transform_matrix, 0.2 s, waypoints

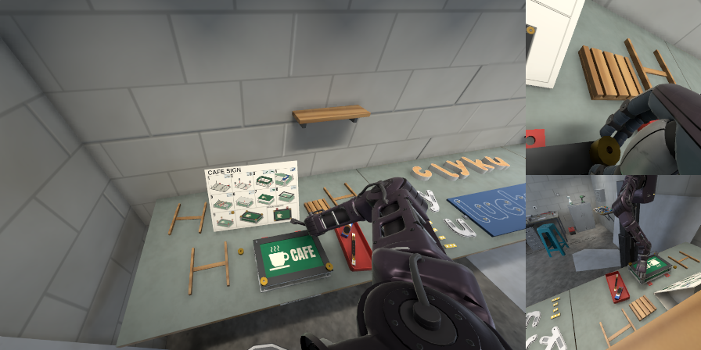R 406 -434 894, -1 0 -100, 51 -86 0, 24, tips 12 21 104, 20 57 106, 5 57 105, -8 33 54, -18 33 48. Base. Head -28 42. Camera 124 -43 1606, 66 -34 -67, -47 -89 0
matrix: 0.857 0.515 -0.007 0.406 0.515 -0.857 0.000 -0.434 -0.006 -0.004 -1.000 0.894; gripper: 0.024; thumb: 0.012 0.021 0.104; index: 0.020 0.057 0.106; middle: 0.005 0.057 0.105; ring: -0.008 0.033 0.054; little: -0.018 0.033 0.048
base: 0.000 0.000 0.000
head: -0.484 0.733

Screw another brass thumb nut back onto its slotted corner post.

matrix: 0.591 0.807 0.000 0.407 0.807 -0.591 0.005 -0.435 0.004 -0.003 -1.000 0.894; gripper: 0.006; thumb: 0.013 0.026 0.103; index: 0.020 0.051 0.105; middle: 0.005 0.054 0.104; ring: -0.008 0.033 0.056; little: -0.018 0.033 0.050
